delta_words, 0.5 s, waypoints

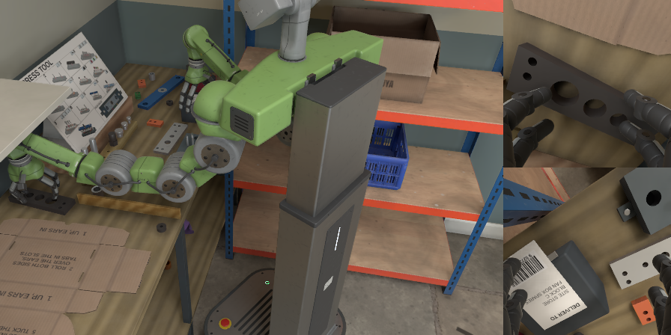R -176 876 1525, 0 100 0, -65 0 -76, 126, tips 18 -74 147, 18 74 147, -18 74 147, -18 -74 147. L -621 938 1048, 2 99 17, -98 5 -19, 71, tips 18 44 147, 18 -43 147, -18 -43 147, -18 43 147. Base. Camera 985, 2 62 79, 100 -3 0

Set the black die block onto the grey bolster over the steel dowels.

R right 0 tipaway 0i500500500 L left 10 down 5 away 5 tipnear 8 ccw 32 tipright 2 open 14t500507500i500493500m500492500r500508500
